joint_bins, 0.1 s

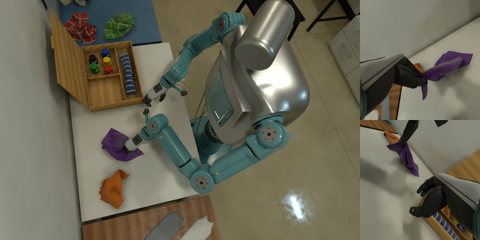R joints 18 26 -41 132 6 -92 39, 386 -116 127, -1 1 -100, 98 18 0, 44, tips 15 17 124, 21 76 125, 4 77 125. L joints 55 18 -66 96 14 -97 82, 524 90 130, 1 0 -100, -93 -37 -1, 0, tips 17 -40 125, 17 -51 125, 4 -46 125. Torso joints 337. Base. Camera 531 404 1275, -20 -33 -92, -96 23 12

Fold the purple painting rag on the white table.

128 128 128 128 128 128 128 119 128 128 128 128 128 128 128 128 128 127 135 127 142 131 128 124 1 128 128 128 128 128 128 128 128 128 128 128 128 128
